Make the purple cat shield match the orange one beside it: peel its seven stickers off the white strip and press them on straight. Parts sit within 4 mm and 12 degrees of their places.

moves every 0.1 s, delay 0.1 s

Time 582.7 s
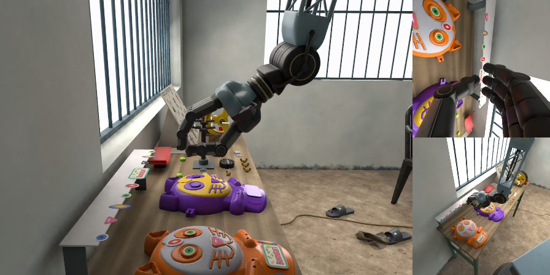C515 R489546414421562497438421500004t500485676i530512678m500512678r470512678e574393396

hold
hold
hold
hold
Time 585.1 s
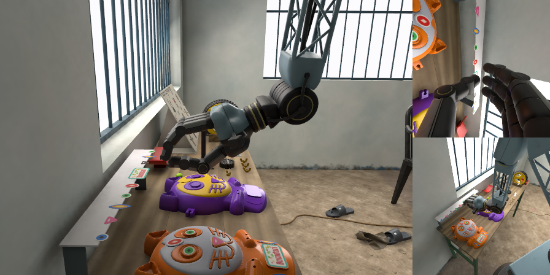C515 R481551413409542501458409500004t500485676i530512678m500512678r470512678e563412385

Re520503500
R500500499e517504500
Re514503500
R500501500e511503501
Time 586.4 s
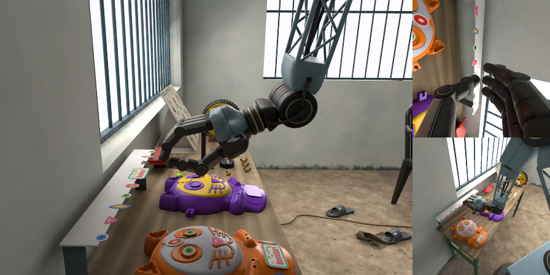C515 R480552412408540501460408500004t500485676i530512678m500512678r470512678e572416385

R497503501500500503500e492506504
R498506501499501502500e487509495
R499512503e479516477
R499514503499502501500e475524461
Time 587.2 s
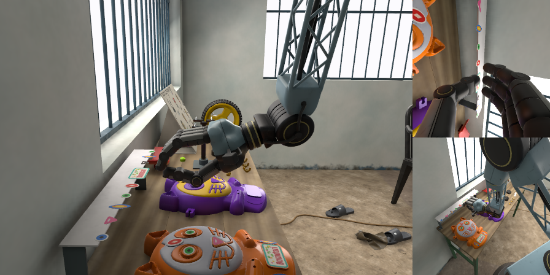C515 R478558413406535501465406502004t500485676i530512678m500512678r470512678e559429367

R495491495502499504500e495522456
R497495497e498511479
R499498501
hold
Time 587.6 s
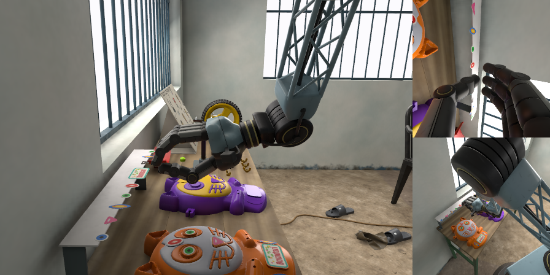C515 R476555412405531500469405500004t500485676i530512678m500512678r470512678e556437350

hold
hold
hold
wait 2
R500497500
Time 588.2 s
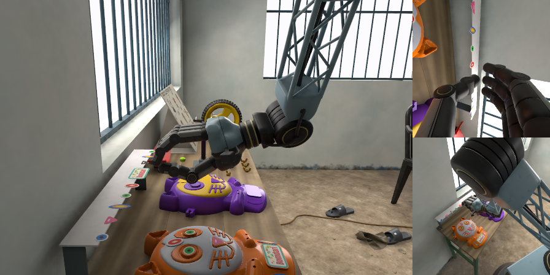C515 R476555412405531501469405500004t500485676i530512678m500512678r470512678e556437350

R500492500e500493500
R501487500e498488499
R500484500e498484499
R500481500e500481500
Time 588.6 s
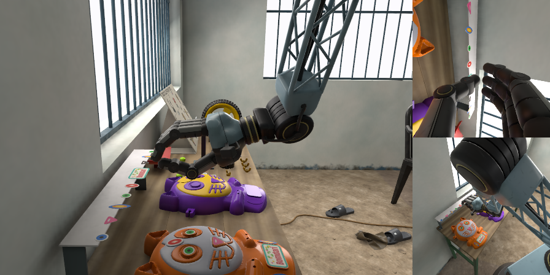C515 R476552412405530501470405500004t500485676i530512678m500512678r470512678e556434350

R500475500e503476501
R501472500e504473501
R500475500e502475500
R500477500e501477500
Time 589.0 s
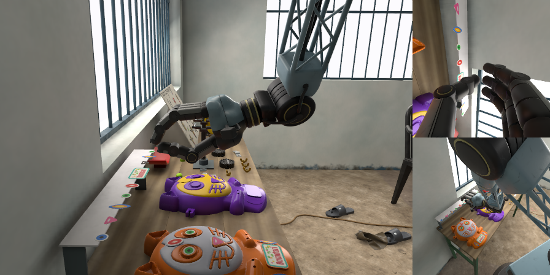C515 R476542412405530501470405500004t500485676i530512678m500512678r470512678e557424350

R500478500e500478500
R500477500e500478500
R500477500e500478500
R500478500e500478500
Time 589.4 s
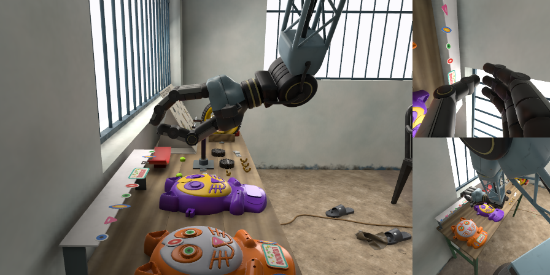C515 R476532412405531501469405500004t500485676i530512678m500512678r470512678e558414350

R500479500e499480500
R500478500e499479500
R500477500e500478500
R501477500e500477501
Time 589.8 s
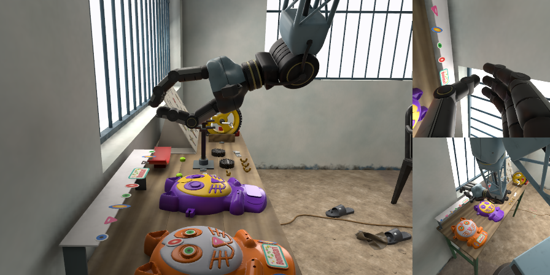C515 R476523412405531501469405500004t500485676i530512678m500512678r470512678e558405350

R501477500e500478501
R500477500e500478500
R500478500e499479500
R500479500e498479500
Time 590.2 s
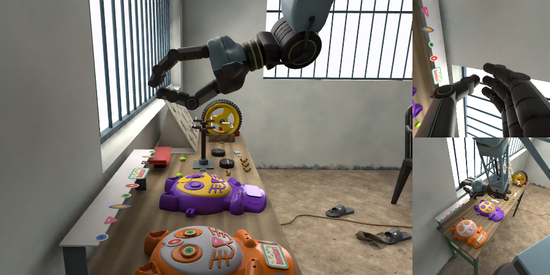C515 R476513412405531501469405500004t500485676i530512678m500512678r470512678e558395350

R500478501e499479500
R500477501e500478500
R500478500e500479500
R500479500e500479501
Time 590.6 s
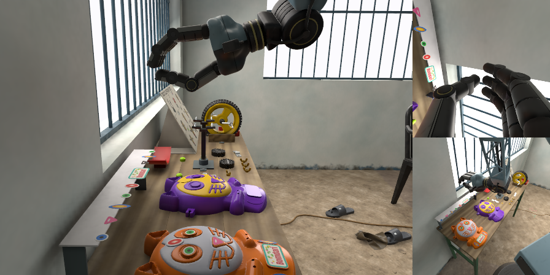C515 R476503412405531501469405500004t500485676i530512678m500512678r470512678e558386350

R500480500e499480501
R500479500e499480500
R500481500e497482499
R500485500e495485500
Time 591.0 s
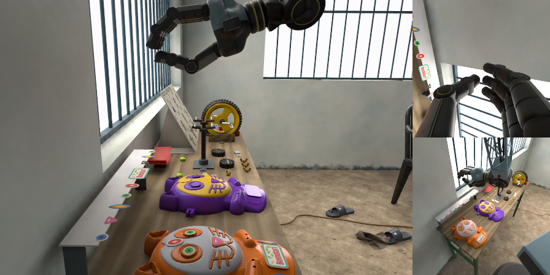C515 R476495412405530501470405500004t500485676i530512678m500512678r470512678e557377350

R500490500e496490500
hold
R501498501
hold
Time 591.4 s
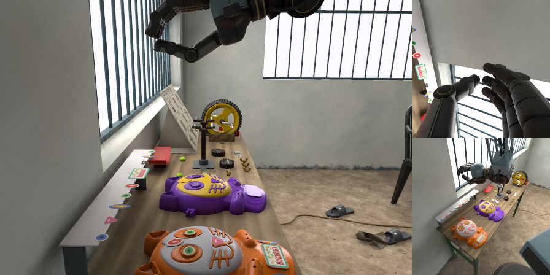C515 R476490412405531501469405500004t500485676i530512678m500512678r470512678e556372350

hold
R500499500
hold
R500500500
R500501500
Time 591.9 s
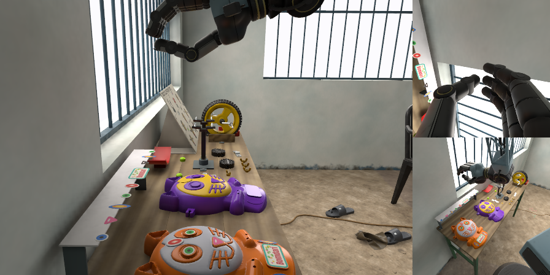C515 R476490412405531501469405500004t500485676i530512678m500512678r470512678e556372350

R500502498499499499500
R501503497498499499500
R502505496497499498500
R502507495497499497500
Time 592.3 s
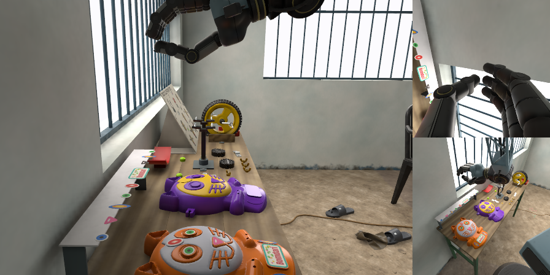C515 R476491411405532499468405501004t500485676i530512678m500512678r470512678e556372350

R501508494497498496500
R502510493496498495500
R503511492495498495500e499500501
R504513491495498494500e499501501
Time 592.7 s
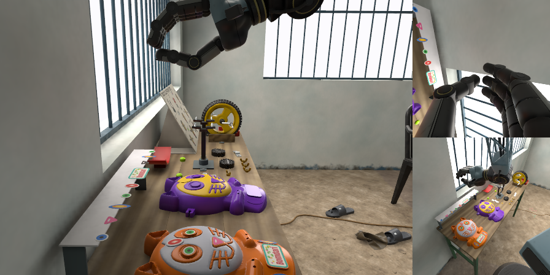C515 R477495408407537495463407506004t500485676i530512678m500512678r470512678e556372352

R505514489494497493500e499500502
R506515488493497492500
R507516488493497492500
R508517488494497491500
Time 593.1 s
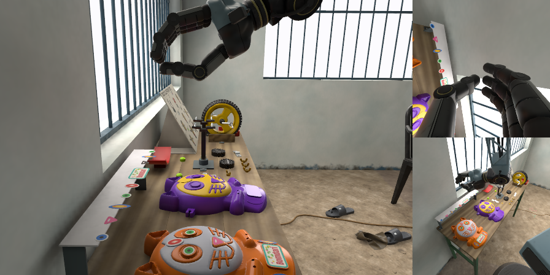C515 R479502403412545488453412512004t500485676i530512678m500512678r470512678e555372352

R509518488493497490500e499499504
R511518487493497489500e499500504
R513519486493497489500e499499505
R514519486493497488500e499499506
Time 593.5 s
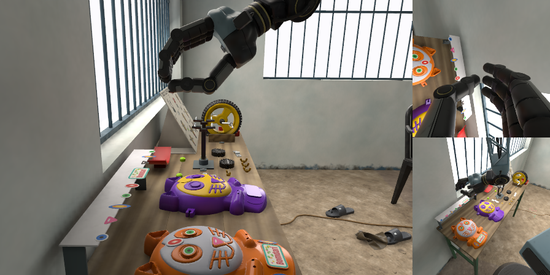C515 R484510397420556479441421518004t500485676i530512678m500512678r470512678e554372354

R515520487493497487500
R516519487494497486500
R518519487494497486500
R520519488495498486500
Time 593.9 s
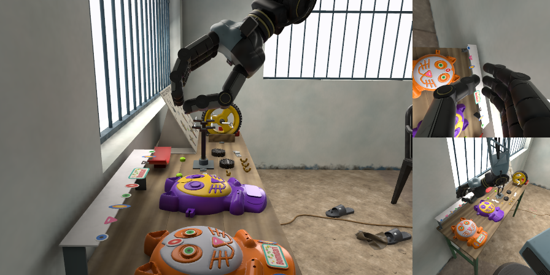C515 R490519391432567470427436523004t500485676i530512678m500512678r470512678e554372357

R521519490495498485500
R522518491496498485500
R524517493497498484500
R525517493497498484500
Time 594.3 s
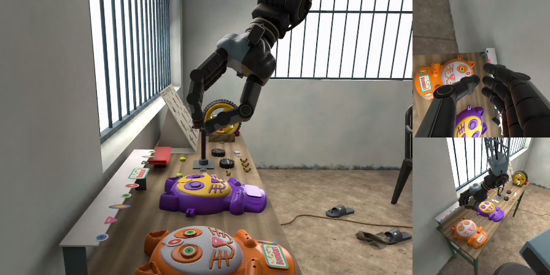C515 R500527387448577464415454524004t500485676i530512678m500512678r470512678e553372360

R525516495498498484500e498499509
R525515499500498484500e499499509
R525513501501498485500e499499509
R526513502501498485500e499499509
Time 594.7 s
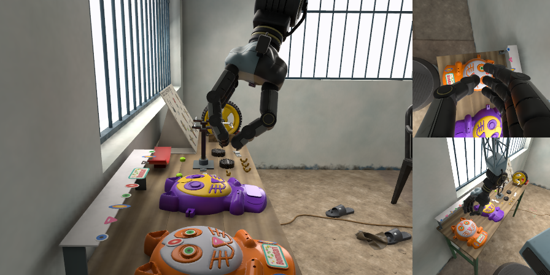C515 R511534385468586461406475523004t500485676i530512678m500512678r470512678e552372363

R525512505502498485500e499499509
R524511508504498486500e499499508
R522509510505499487500e499498508
R521509512506499488500e499499508
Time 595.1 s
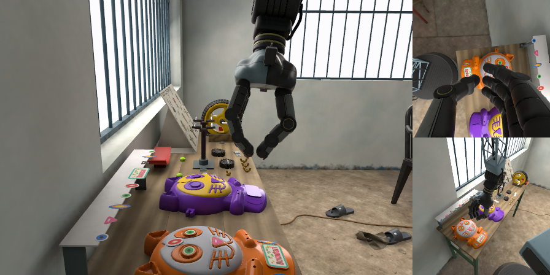C515 R522540387487593465402494520004t500485676i530512678m500512678r470512678e552371367

R519508515507498488500e499499508
R518507517508498489500e499499508
R515506518508498491500e499499508
R512505519509499492500e499499508
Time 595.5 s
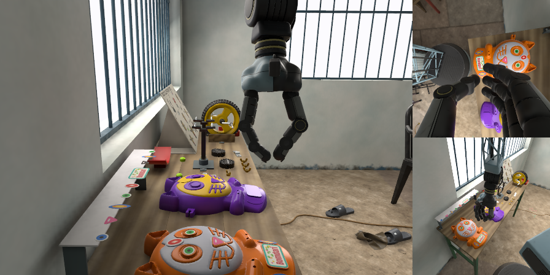C515 R531543394503597474402507518004t500485676i530512678m500512678r470512678e551371371

R509504521509499494500e499499507
R506504521509498495500e499500507
R504504521510498496500e500500507
R500502522510498497500e500499507
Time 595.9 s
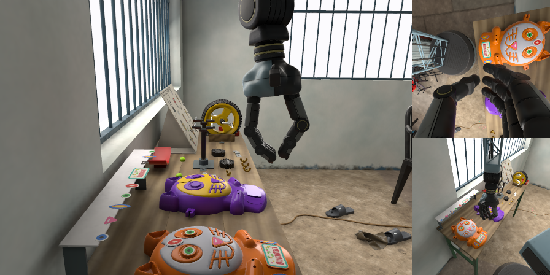C515 R534546403511598486403514518004t500485676i530512678m500512678r470512678e551371375

R497502521510497499500e500499507
R494502521509497501500e500499507
R492501519508498502500e500500507
R490500519508498502500e500499507
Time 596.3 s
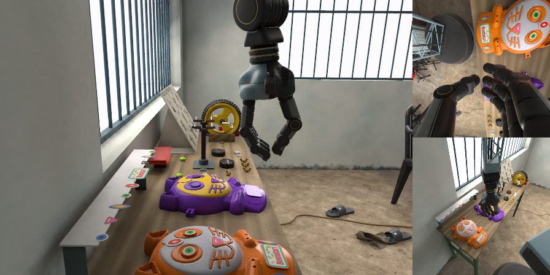C515 R533546412512599500402512516004t500485676i530512678m500512678r470512678e551370379

R487500517508497503500e500499508
R484500515507497505500e500499507
R482500514506498506500e500499507
R482499512505498506500e501499508
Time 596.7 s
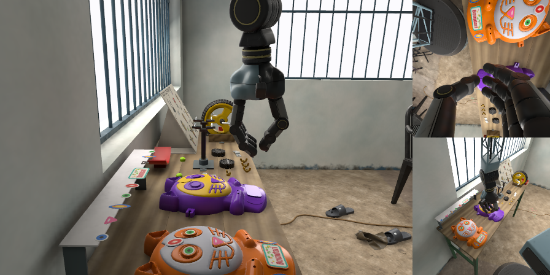C515 R527546420507599511401505514004t500485676i530512678m500512678r470512678e551370383

R481499510505497507500e501499508
R479499508504497508500e501499508
R479498505502497508500e501499508
R479497503501498508500e501499508
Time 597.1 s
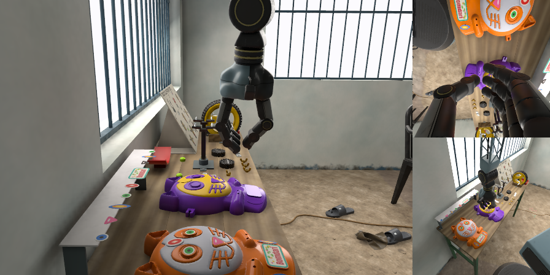C515 R518546424496598517401495510004t500485676i530512678m500512678r470512678e551370387

R478497502501498508500e501499508
R478497501501497508500e501499509
R479497499500497508500
R479496497498497508500
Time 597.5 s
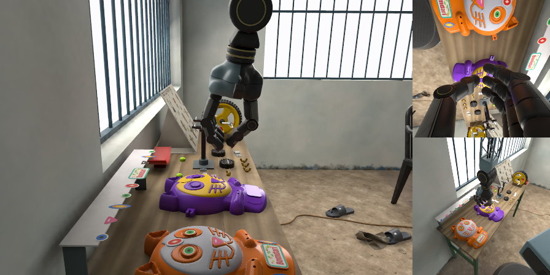C515 R509545425486597518401484506004t500485676i530512678m500512678r470512678e551369390

R480496495498497508500
R482497495498498507500
R484497494497498507500
R485496493497498506500e502499508
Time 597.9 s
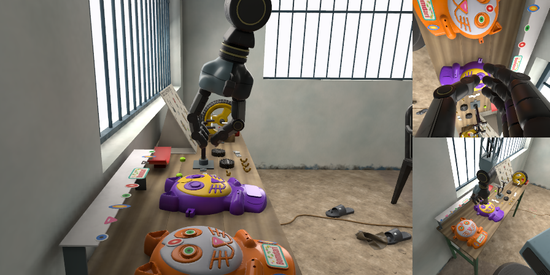C515 R500544423475596515404474503004t500485676i530512678m500512678r470512678e552369393

R486496493497497506500e502499504
R486496492497497506500e501500505
R488496492496498505500e501499506
R489496493496498504500
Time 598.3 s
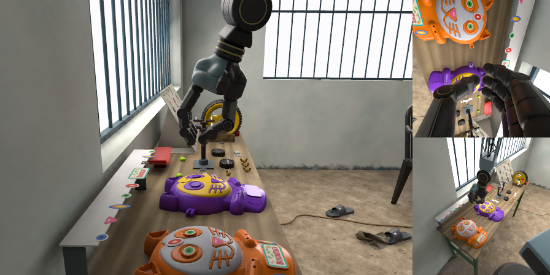C515 R494542419466594510406466501004t500485676i530512678m500512678r470512678e552369395

R490497492497498504500
R491497493497498504500
R493497494497499503500e501500504
R494497495497499502500e501500501
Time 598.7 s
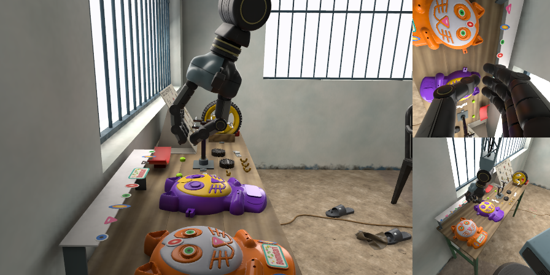C515 R490540416461592505408461501004t500485676i530512678m500512678r470512678e553368398

R495498494498499502500e500500501
R495498495498499502500e500500503
R497498497498499502500
R498499498
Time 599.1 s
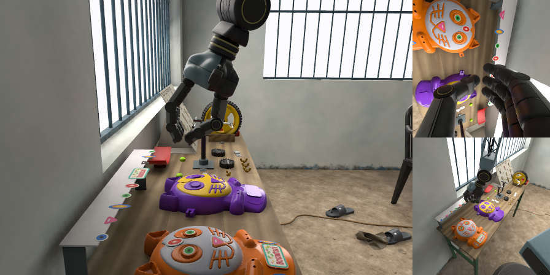C515 R487539414459591501409459501004t500485676i530512678m500512678r470512678e553368398

R499499498
hold
hold
R499501500499500502500
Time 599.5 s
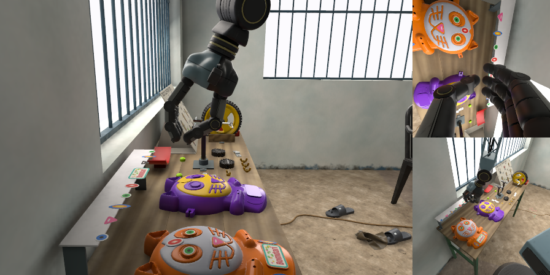C515 R487539413458591501409458500004t500485676i530512678m500512678r470512678e553368398

R498503499499500504500
R497506499500500507500
R496506498500500509500
R494509498500500513500e482520473
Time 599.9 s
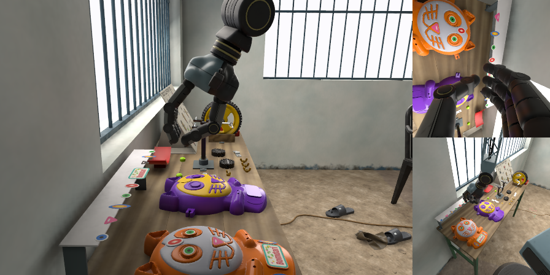C515 R486541413452587500413452501004t500485676i530512678m500512678r470512678e551370395

R492512499500500516500e477529472
R490514499501500519500
R490514499501500520500
R490514500500500520500
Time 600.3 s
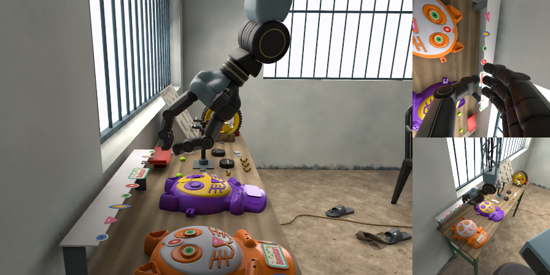C515 R481545412433574500426433500004t500485676i530512678m500512678r470512678e542381386

R490515499500500520500
R490515498500500521500
R490515498500500521500
R490515499500500521500e476559503
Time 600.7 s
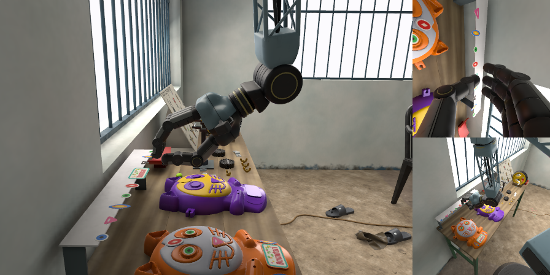C515 R476551412415553500447415500004t500485676i530512678m500512678r470512678e531400384

R490516499500500520500
R490515498500500519500
R491514499500501518500
R493511499500500515500
